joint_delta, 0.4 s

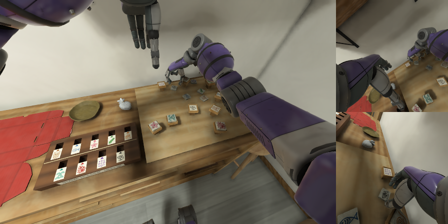R joints 94 22 -25 46 62 -81 -54, 685 -210 853, 0 0 -100, 56 83 0, 42, tips 15 18 124, 24 75 126, 6 75 125, -10 40 66. L joints 129 8 -63 102 63 -115 81, 480 -64 1109, 0 0 -100, -100 0 0, 96, tips 15 12 123, 21 -106 124, 4 -106 125, -13 -107 122. Torso joints 355. Base. Head -16 50. Camera 181 -22 1229, 62 -18 -77, -28 -96 0

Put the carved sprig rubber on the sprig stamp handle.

R495498501489500510489504t500498500i500502500m500502500r500500500
